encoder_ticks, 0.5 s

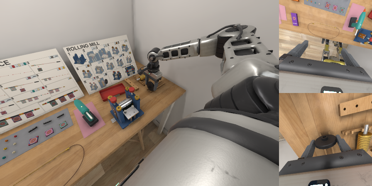R joints 103 72 -124 96 -88 68 -67, 414 -415 45, 0 0 -100, 100 0 0, 68. L joints 136 51 -102 111 -54 103 -119, 342 207 351, 0 0 -100, 0 -100 0, 110. Torso joints 390. Base. Head -40 46. Camera 102 -52 464, 53 -45 -72, -64 -77 0
3225,2867,639,3141,1048,2827,1282,68,3598,2632,888,3313,1429,3214,693,110,390,0,0,2048,1592,2572

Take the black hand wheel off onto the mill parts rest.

3231,2868,644,3140,1057,2839,1303,85,3598,2632,888,3313,1429,3214,693,110,390,0,0,2048,1593,2572
